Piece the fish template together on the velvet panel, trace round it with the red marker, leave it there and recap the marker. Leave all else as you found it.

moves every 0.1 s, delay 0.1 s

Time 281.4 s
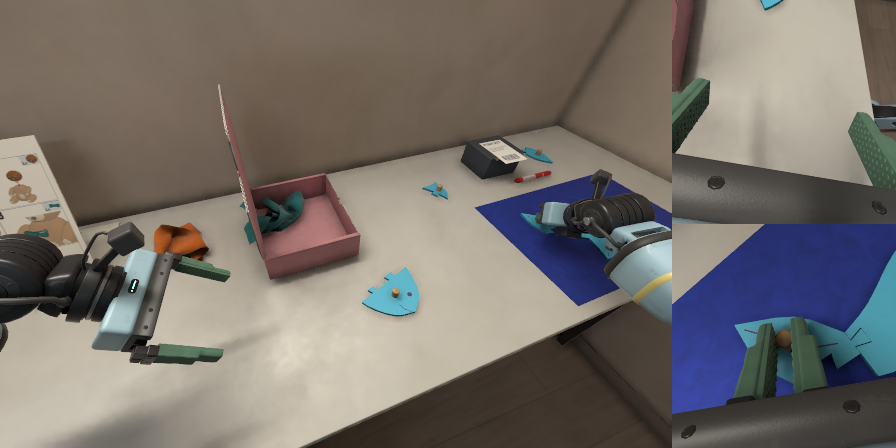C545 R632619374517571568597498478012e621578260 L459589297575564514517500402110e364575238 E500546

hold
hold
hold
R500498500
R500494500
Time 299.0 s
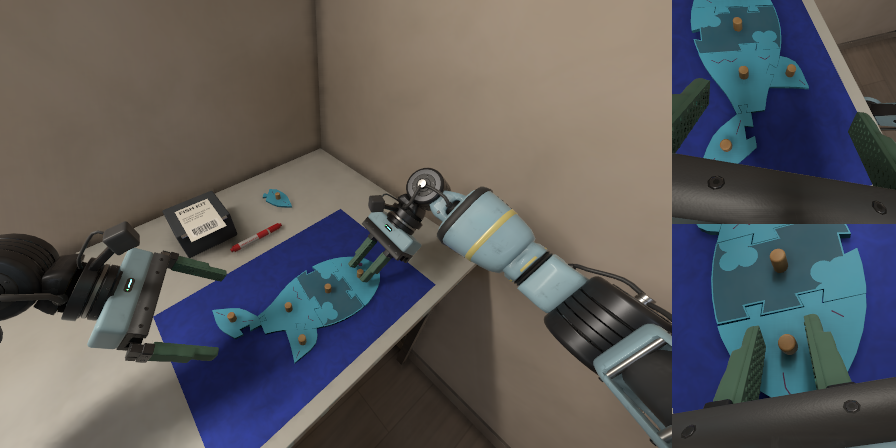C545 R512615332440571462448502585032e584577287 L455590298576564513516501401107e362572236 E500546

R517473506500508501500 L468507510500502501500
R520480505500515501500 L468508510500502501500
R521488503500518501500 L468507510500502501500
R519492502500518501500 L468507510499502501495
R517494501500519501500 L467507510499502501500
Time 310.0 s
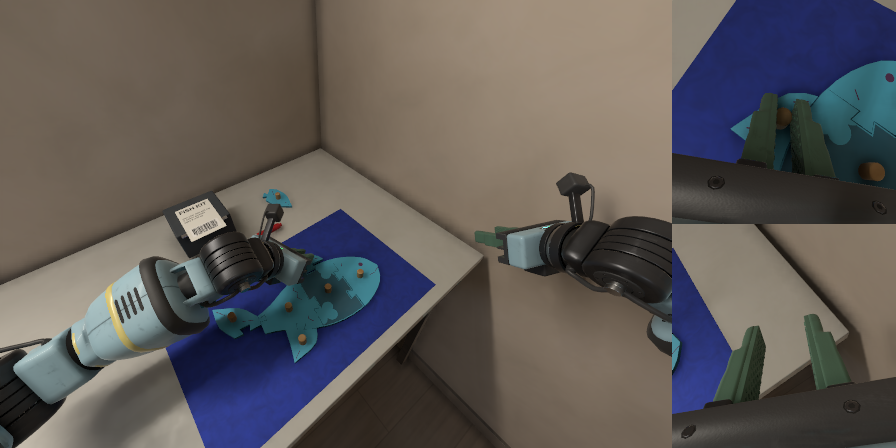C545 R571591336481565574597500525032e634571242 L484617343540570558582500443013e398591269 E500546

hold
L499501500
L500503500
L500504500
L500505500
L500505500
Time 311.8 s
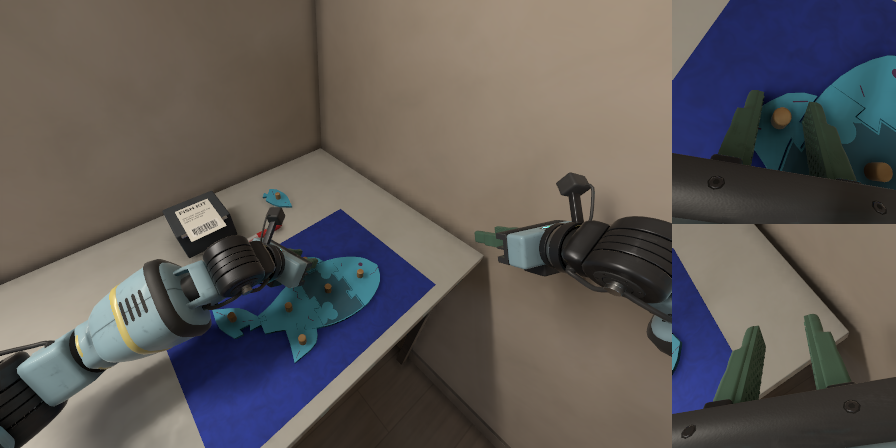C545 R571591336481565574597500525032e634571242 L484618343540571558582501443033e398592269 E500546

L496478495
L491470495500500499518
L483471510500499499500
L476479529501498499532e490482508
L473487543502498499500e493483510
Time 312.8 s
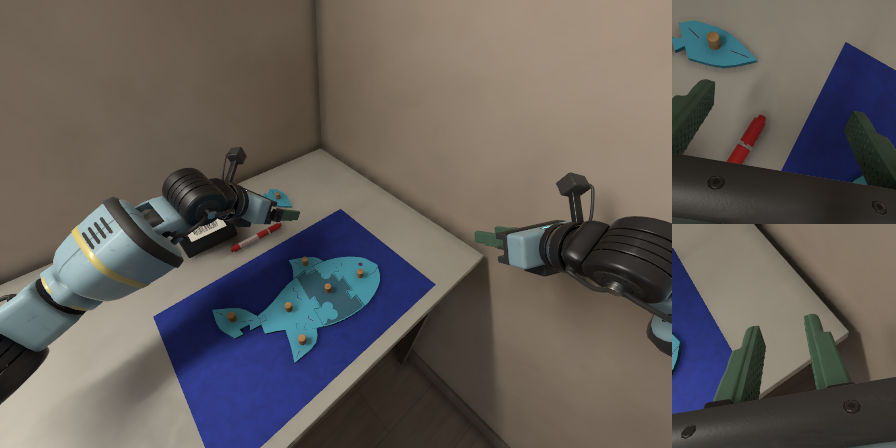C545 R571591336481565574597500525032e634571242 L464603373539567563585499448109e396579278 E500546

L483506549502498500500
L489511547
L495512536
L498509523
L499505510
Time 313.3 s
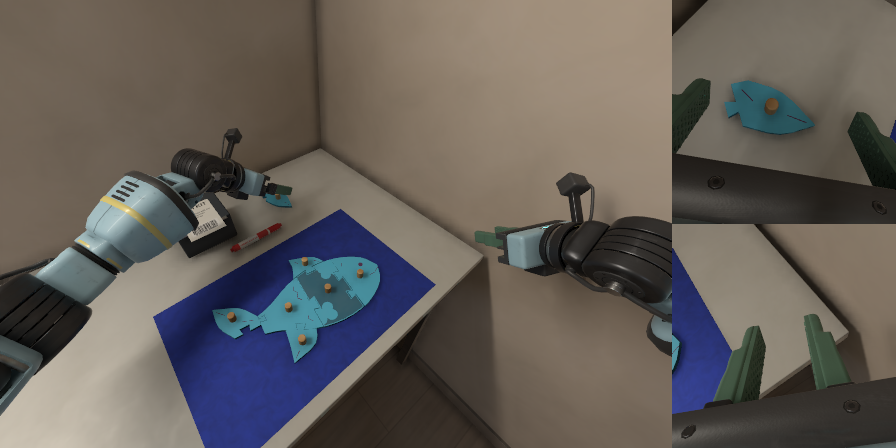C545 R571591336481565574597500525032e634571242 L459607394538566565586500449109e408574287 E500546

hold
hold
hold
L500501500
hold
L501504501500500500467
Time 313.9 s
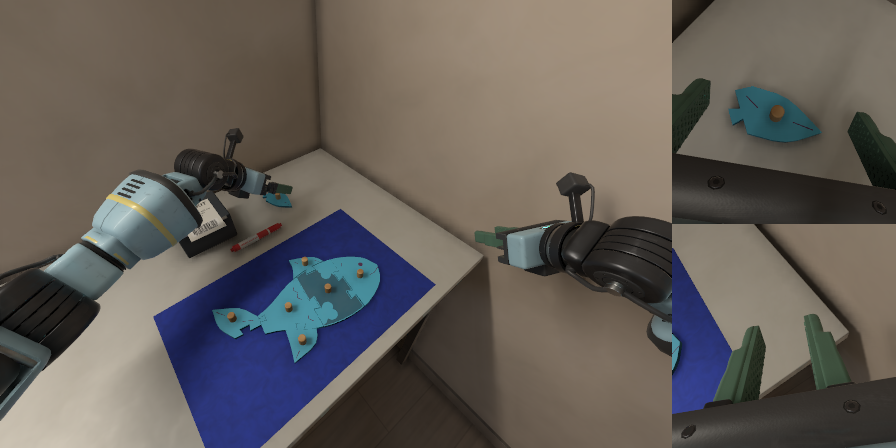C545 R571591336481565574597500525032e634571242 L458607395538566565586500450109e409574287 E500546

L503510504
L504516506500500499460
L504519507500500499460
L504520507500500500460
L503518506501500500470
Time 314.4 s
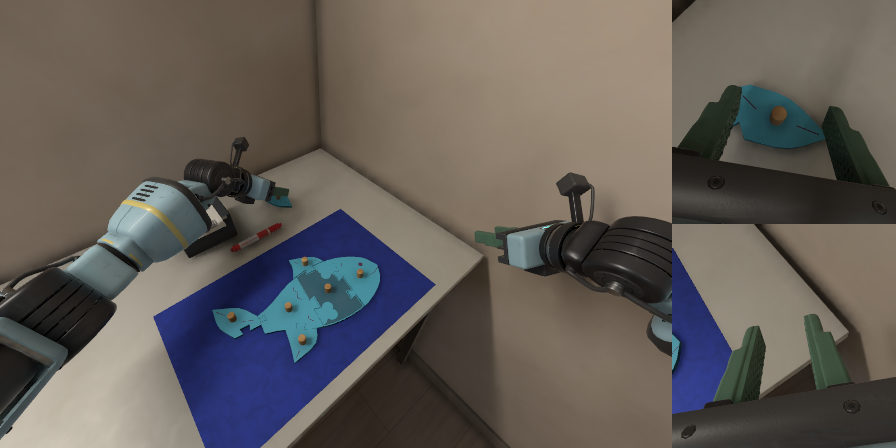C545 R571591336481565574597500525032e634571242 L460616398539566565586499449050e415575289 E500546

L503514505
L501510503
L501505502
hold
hold
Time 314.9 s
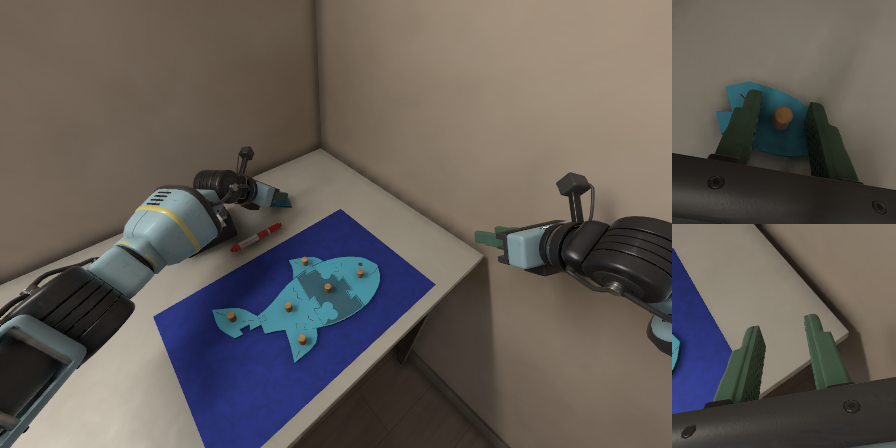C545 R571591336481565574597500525032e634571242 L461620399539565565586500449035e418576289 E500546

hold
L500500500500500500465
hold
hold
hold
hold
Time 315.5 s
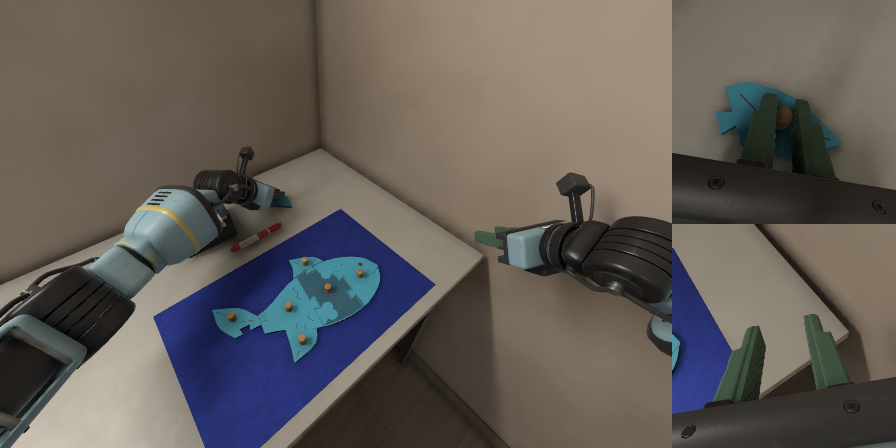C545 R571591336481565574597500525032e634571242 L461620399539565565586500449013e418576289 E500546

hold
L500497500
L500494500
L499488499
L499483498
L497478495
L494476490
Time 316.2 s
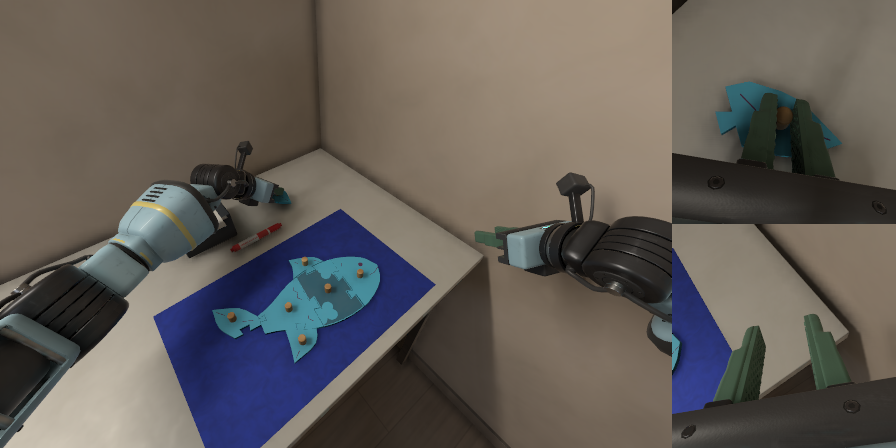C545 R571591336481565574597500525032e634571242 L461614399539565566586500449013e414574289 E500546

L493478488
L494483489
L496489493
hold
L500499500
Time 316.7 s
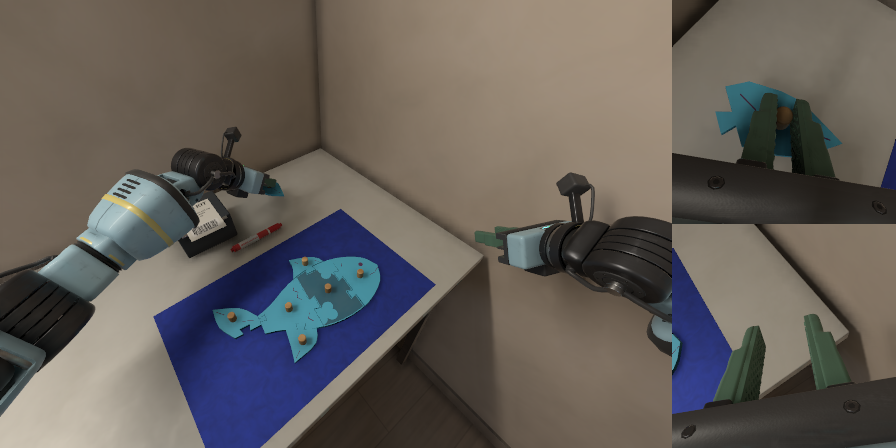C545 R571591336481565574597500525032e634571242 L458605394539565566586500449013e407574287 E500546

hold
hold
L501498490500503500500
L502496479500506500500
L502494465500510500500
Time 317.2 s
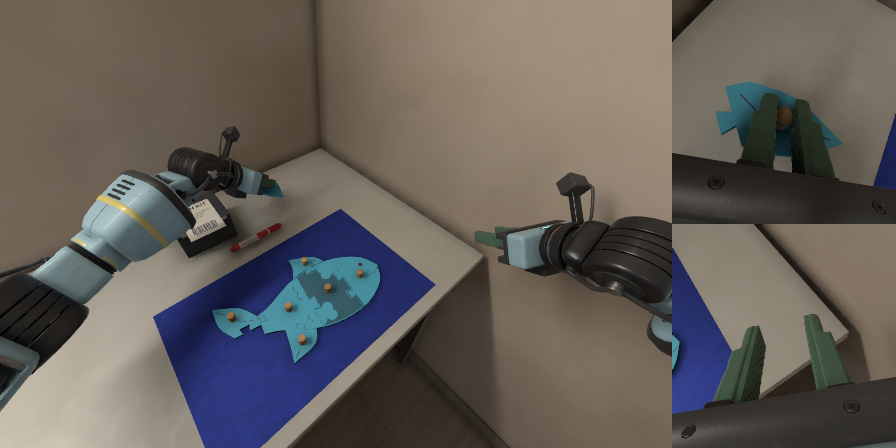C545 R571591336481565574597500525032e634571242 L458604390541565564584500446013e403574285 E500546

L503492454500513500500
L503491449500515500500
L504492447499515500500
L504492447499515500500
L503494447500515499500
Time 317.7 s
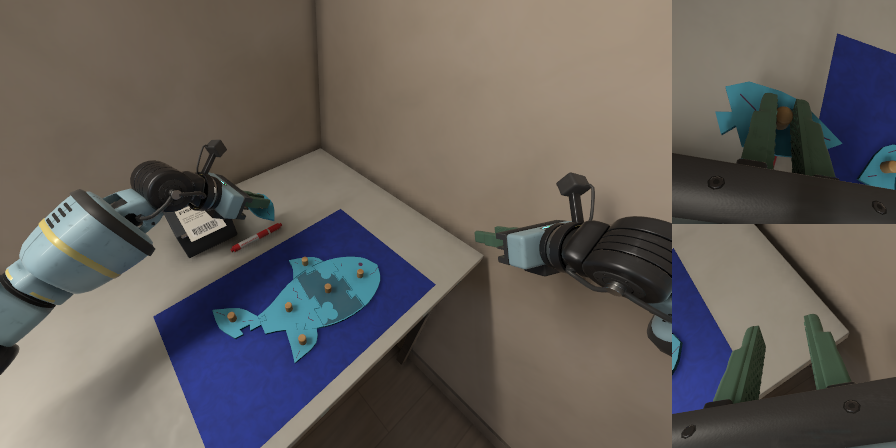C545 R571591336481565574597500525032e634571242 L460600364556565552568500427013e386576272 E500546

L503496447500516499500
L503498446500516500500
L504499447500516500500
L503502446499516499500
L503505446499515499500
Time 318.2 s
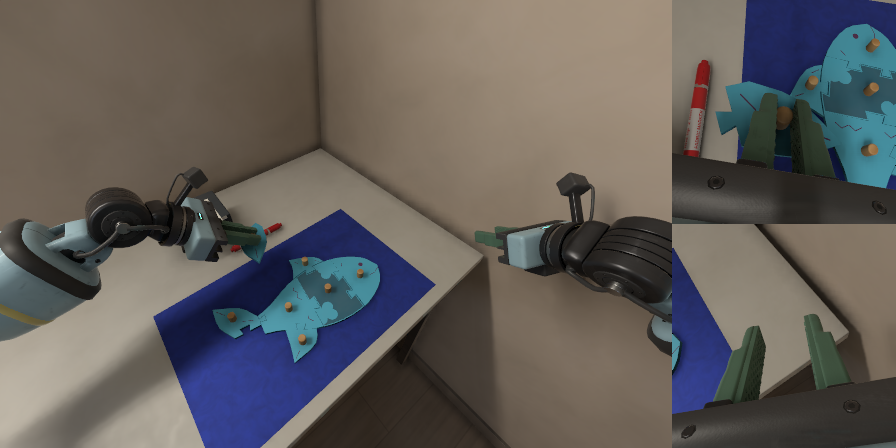C545 R571591336481565574597500525032e634571242 L461598335569564534545499411013e373575258 E500546

L503507446500515500500
L503509447500516500500
L502510447500516499500
L502511447500515499500e485489477
L502512448500514500500
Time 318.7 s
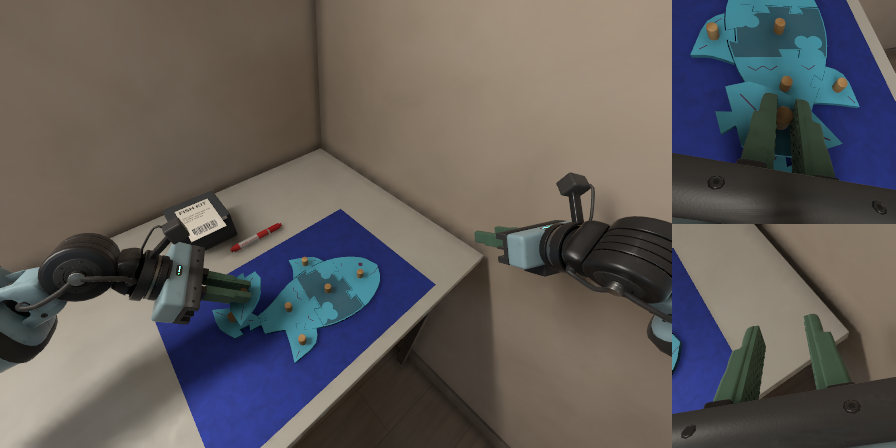C545 R571591336481565574597500525032e634571242 L462603306576563515519500402013e364571245 E500546

L501514454499513500500
L501517462499511500500
L501517478500507500500
L500514492
L500509499
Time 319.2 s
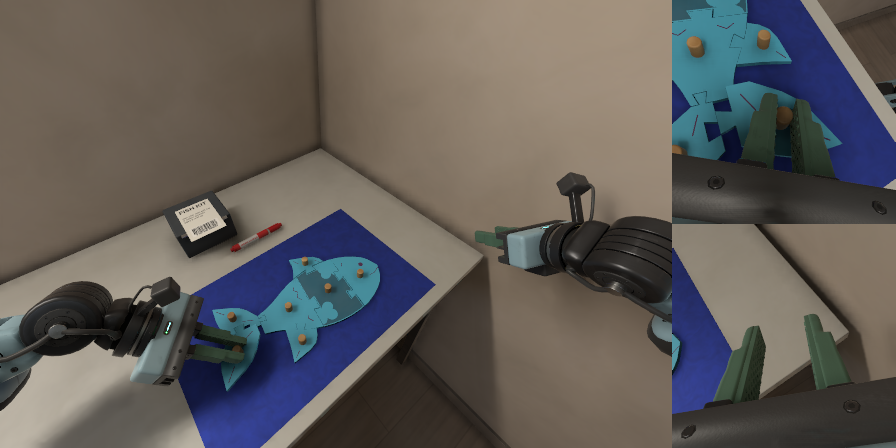C545 R571591336481565574597500525032e634571242 L462611290577563502504499400013e362569238 E500546

hold
hold
hold
L499501506
L499503511
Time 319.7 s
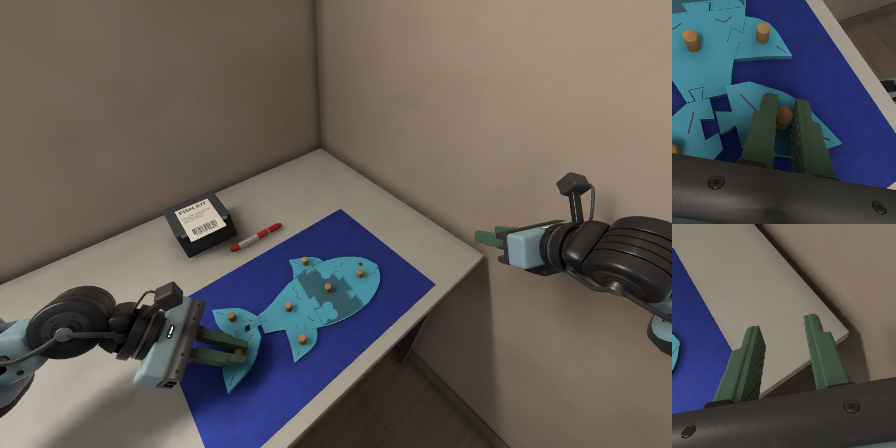C545 R571591336481565574597500525032e634571242 L462612292577563502504499400013e362570239 E500546

L499508510
L499512507500499500500
L500512503
L500508501
L500504500
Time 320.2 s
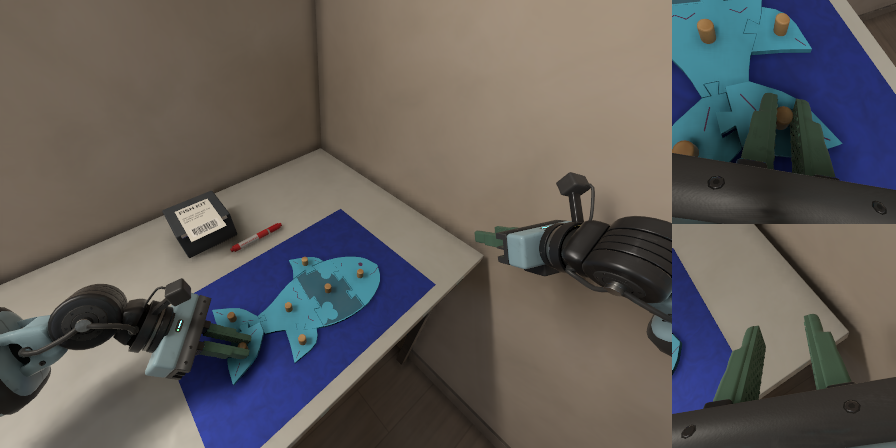C545 R571591336481565574597500525032e634571242 L462617294577563503504499400013e364573240 E500546

hold
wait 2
L500501500
L500502500
L500504500
L500505500
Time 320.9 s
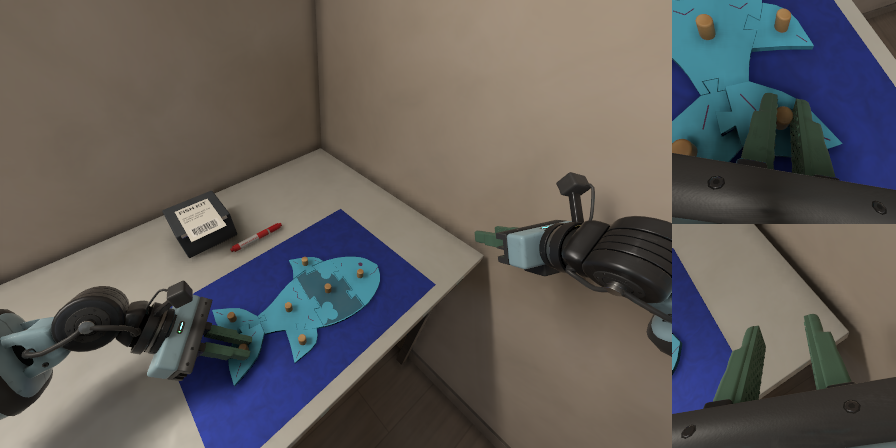C545 R571591336481565574597500525032e634571242 L462618294577563503504499400013e364574240 E500546

L500505500
L500503500
hold
hold
hold
L500500499500500500519
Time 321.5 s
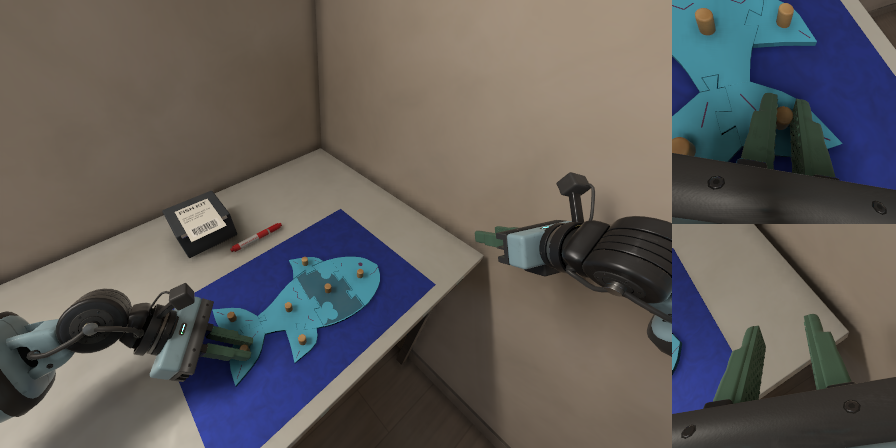C545 R571591336481565574597500525032e634571242 L462619294577563503505500400013e364574239 E500546

hold
L500500500
hold
L500499500
R497500496500497500500 L500497500
R493500492500493500500 L500493500
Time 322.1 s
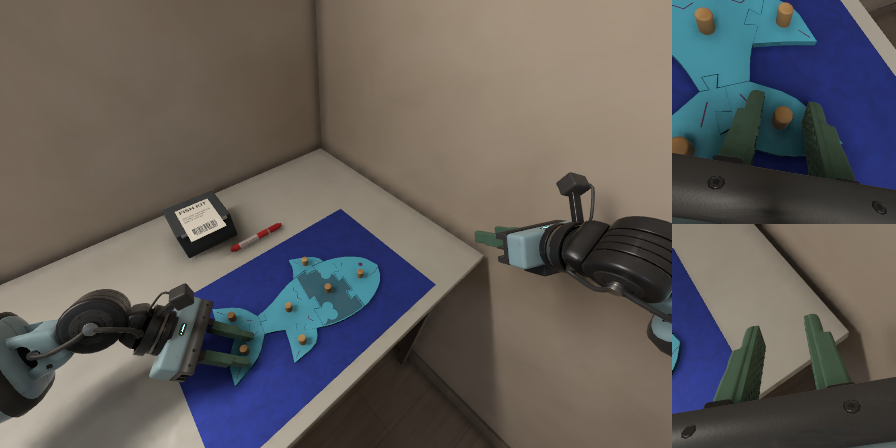C545 R570591335481565574597500525032e635571241 L462619294577563503505500400032e364574239 E500546

R488500487500489500500 L498487500
R485500483500485500500 L496482500
R483500480500483500500 L492478499
R483500479500482500500 L490478499
R483500479500482500500e507484493 L490482500
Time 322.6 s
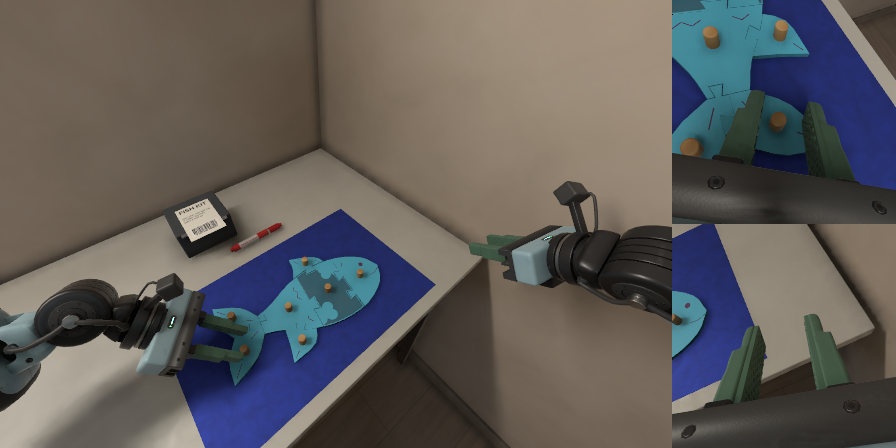C545 R562591326461565565586500551032e638565237 L459609294577563503505500400032e361568238 E500546

R483500480500483500500e506485495 L493488500
R484500480500483500500e504489496 L497494500
R484500479500483500500 L499498500
R484500479499482500500
R484499479500482500500
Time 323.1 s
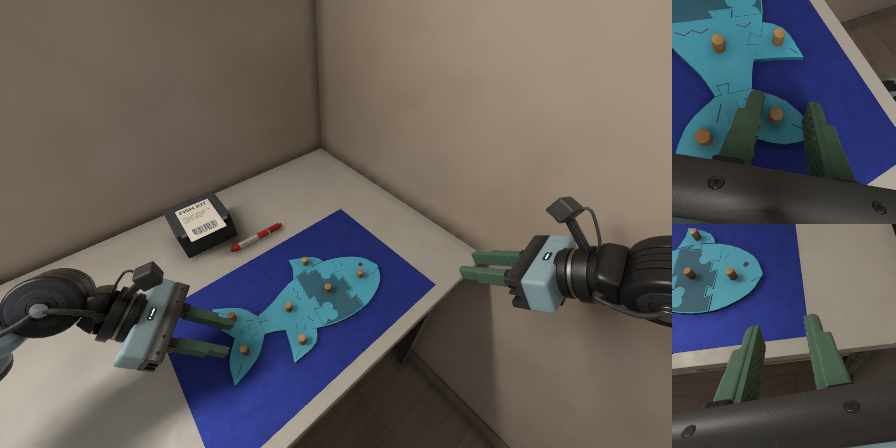C545 R554591316444565551568500574032e640560235 L457606294577563503505500400032e360566238 E500546

R484499479500483501500
R484500478500483500500
R484500478500482500500
R484500478500482500500
R485500479499483500500
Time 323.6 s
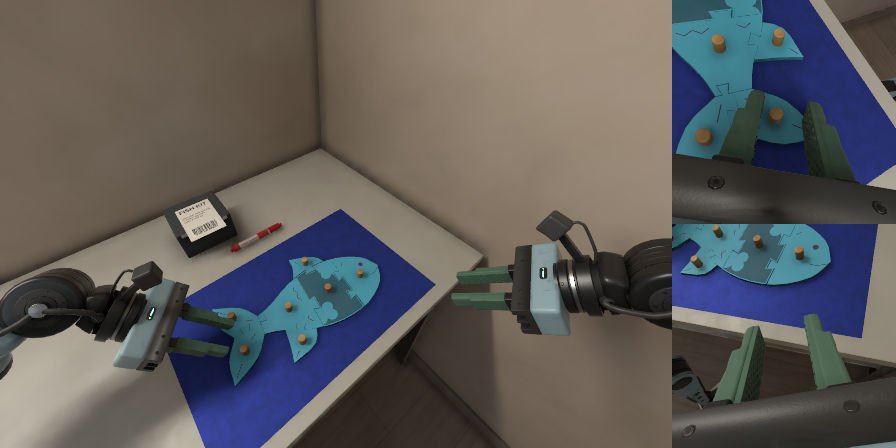C545 R545591304430565531540500592032e640561236 L457606294577563503505500400032e360566238 E500546

R486500480499484500500
R490500485500487500500
R494500490500492500500
R497500495500496500500
hold
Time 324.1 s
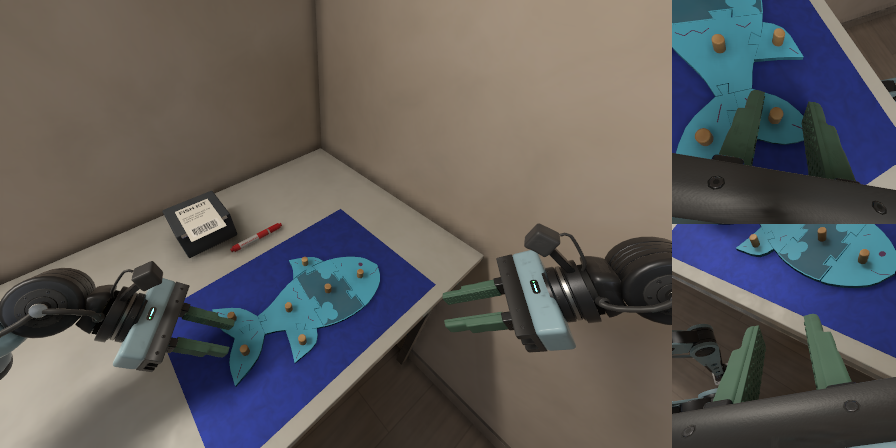C545 R540591296425565514518500598032e638563238 L457606294577563503505500400032e360566238 E500546

hold
hold
hold
Re496511499
Re493521497
R499501500e491524497
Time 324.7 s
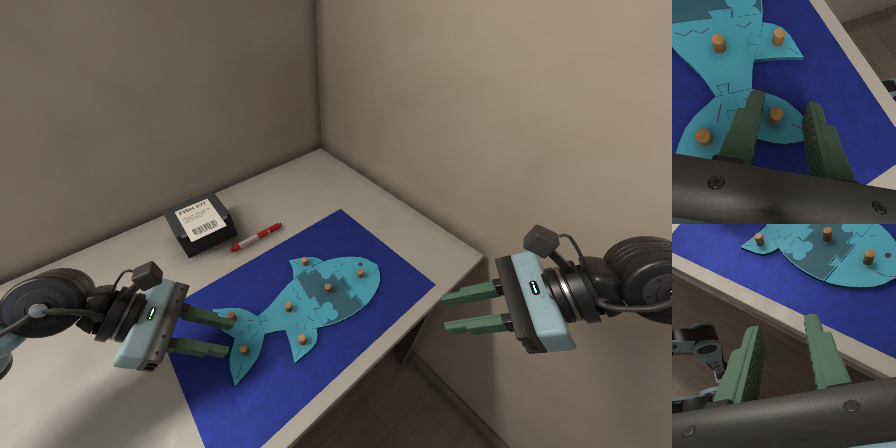C545 R540591296425565513518500598032e637568237 L457606294577563503505500400032e360566238 E500546

Re489525497
R500500500e488527497
Re486528498
Re486524498
hold
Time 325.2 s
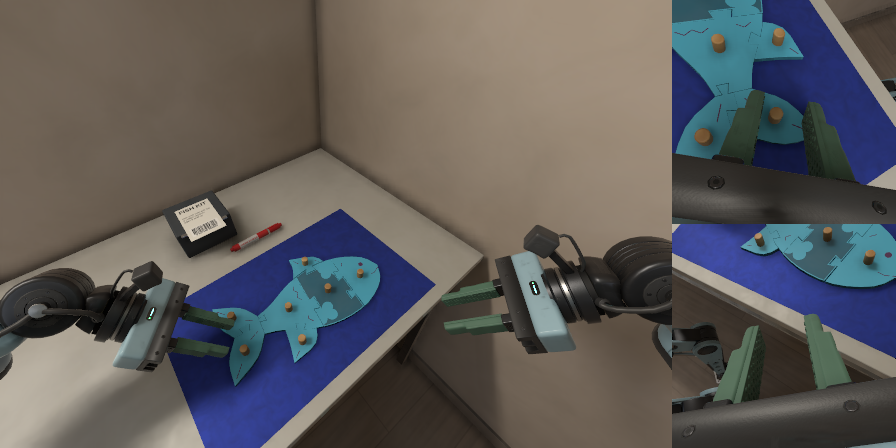C545 R540591296425565513518500598032e630582236 L457606294577563503505500400032e360566238 E500546

hold
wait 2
B500500501
B501501508
B504502520
B507503533
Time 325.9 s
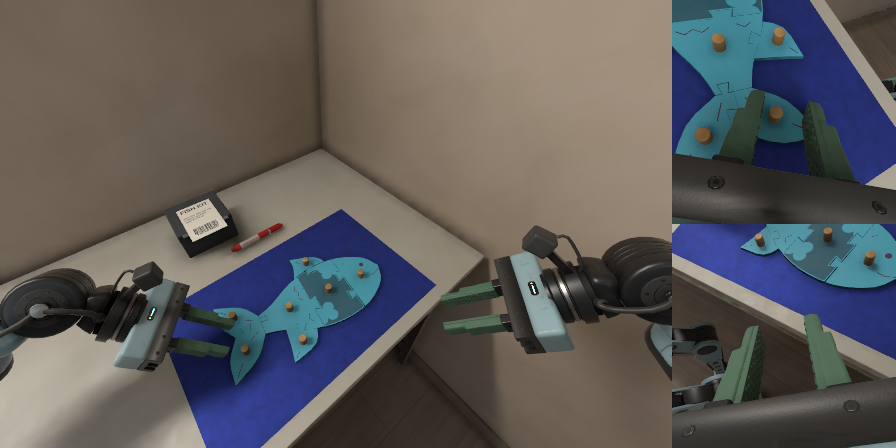C545 R540591296425565513518500598032e629582238 L457606294577563503505500400032e359566237 E500546

B510504544
B512505554
B513506562
B514507569
B515508575
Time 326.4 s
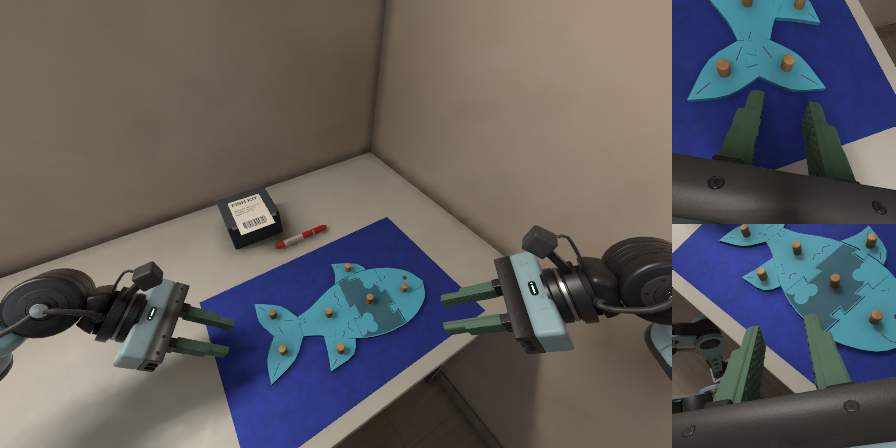C545 R540591296425565513518501598032e628582241 L457606294577563503505500400032e358566235 E500546

B516508577
B516508577
B515508576
B514507572
B514507566
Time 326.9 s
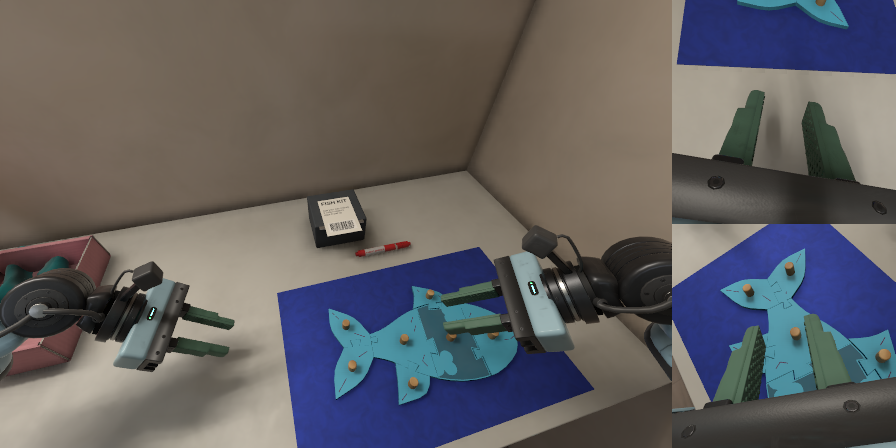C545 R540591296425565513518501598032e628582240 L457606294577563503505500400032e359566235 E500546

B512506558
B510505549
B508503538
B506502527
B503501515
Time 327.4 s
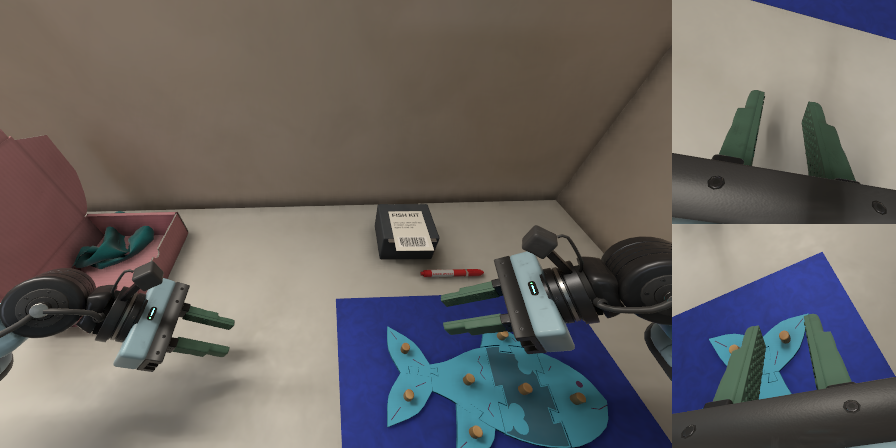C545 R540591296425565513518501598032e630582237 L457606294578563503505500400032e360566237 E500546

hold
hold
hold
hold
hold
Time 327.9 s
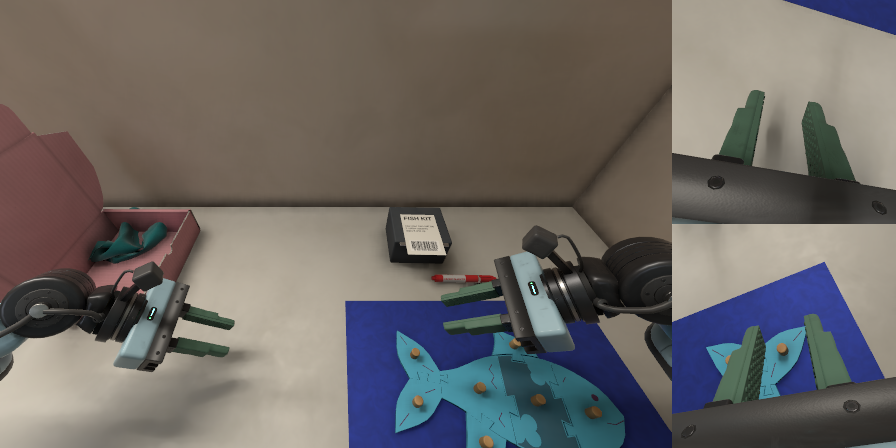C545 R540591296425565513518500598032e630582236 L457606294577563503505500400032e360566238 E500546

hold
hold
R505502504 L498498504500496500500
R511504509500499500503 L495497510500492500500
R518507514500498500500 L491495516500488500500
